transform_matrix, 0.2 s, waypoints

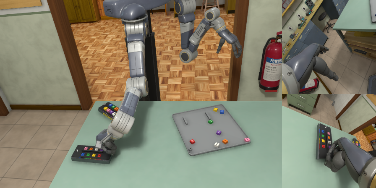R 287 -659 26, 0 0 -100, -100 -9 0, 3, tips 18 33 106, 18 58 108, 7 45 63, -10 43 56, -22 42 51. L 371 200 138, 0 0 -100, -100 0 0, 96, tips 15 12 123, 21 -106 124, 4 -106 125, -13 -107 122, -28 -104 102. Base. Camera 940 -1014 775, -62 56 -55, 72 68 -12
right matrix: 0.090 -0.996 -0.004 0.287 -0.996 -0.090 0.004 -0.659 -0.004 0.003 -1.000 0.026; gripper: 0.003; thumb: 0.018 0.033 0.106; index: 0.018 0.058 0.108; middle: 0.007 0.045 0.063; ring: -0.010 0.043 0.056; little: -0.022 0.042 0.051
left matrix: 0.001 -1.000 -0.001 0.371 -1.000 -0.001 0.003 0.200 -0.003 0.001 -1.000 0.138; gripper: 0.096; thumb: 0.015 0.012 0.123; index: 0.021 -0.106 0.124; middle: 0.004 -0.106 0.125; ring: -0.013 -0.107 0.122; little: -0.028 -0.104 0.102
base: 0.000 0.000 0.000

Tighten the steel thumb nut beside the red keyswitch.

right matrix: 0.097 -0.995 -0.001 0.288 -0.995 -0.097 0.003 -0.659 -0.003 0.001 -1.000 0.026; gripper: 0.001; index: 0.018 0.057 0.108; ring: -0.010 0.043 0.055; little: -0.021 0.041 0.052
left matrix: 0.000 -1.000 0.000 0.370 -1.000 0.000 0.002 0.201 -0.002 0.000 -1.000 0.138
base: 0.000 -0.001 0.001
